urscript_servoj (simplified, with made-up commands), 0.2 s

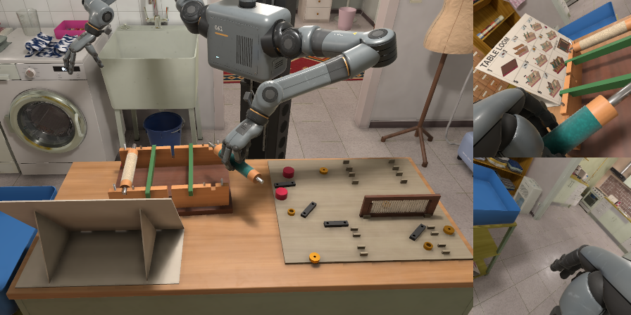R joints 50 135 -73 114 -78 33 -155, 423 -512 223, 0 0 -100, 91 -42 0, 96, tips 17 -13 122, 29 106 123, 6 107 125, -18 107 121. L joints 12 103 -27 137 59 -42 49, 490 279 160, 0 0 -100, -97 25 0, 27, tips 17 -25 123, 25 -68 125, 6 -68 125, -14 -42 56. Torso joints 702. Base. Camera 1214 807 839, -65 -47 -60, -59 80 1
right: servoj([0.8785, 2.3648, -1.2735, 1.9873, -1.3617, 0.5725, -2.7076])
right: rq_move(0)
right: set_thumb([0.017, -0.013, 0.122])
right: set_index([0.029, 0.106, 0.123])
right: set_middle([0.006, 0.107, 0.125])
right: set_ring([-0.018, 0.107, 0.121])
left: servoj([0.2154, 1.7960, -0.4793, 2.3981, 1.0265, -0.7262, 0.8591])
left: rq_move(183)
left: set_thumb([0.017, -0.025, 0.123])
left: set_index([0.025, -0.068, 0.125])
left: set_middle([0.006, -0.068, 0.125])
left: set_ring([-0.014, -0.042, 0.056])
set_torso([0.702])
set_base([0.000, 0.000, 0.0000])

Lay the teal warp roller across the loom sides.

right: servoj([0.8766, 2.3635, -1.2658, 1.9890, -1.3671, 0.5777, -2.6995])
left: servoj([0.2069, 1.8125, -0.4761, 2.3996, 1.0296, -0.7098, 0.8627])
left: rq_move(222)
left: set_thumb([0.019, -0.044, 0.117])
left: set_index([0.025, -0.057, 0.122])
left: set_middle([0.006, -0.056, 0.121])
left: set_ring([-0.013, -0.042, 0.056])
set_base([0.000, 0.000, -0.0153])
